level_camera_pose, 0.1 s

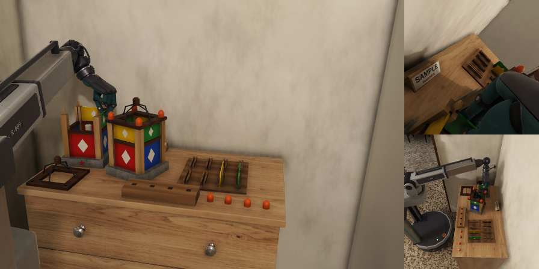R -328 369 1283, -2 100 -6, 100 1 -10, 2, tips 15 38 122, 24 55 121, 7 55 123, -8 29 63, -17 31 56. Base. Camera 1492, 1 33 95, 100 -3 0
R418592571498600494600501490002t500500500i500500500m500500500r500500500l500500500 B500500500

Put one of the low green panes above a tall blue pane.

R418592571498600494600501490006t500497500i500504501m500504500r500500501l500500502
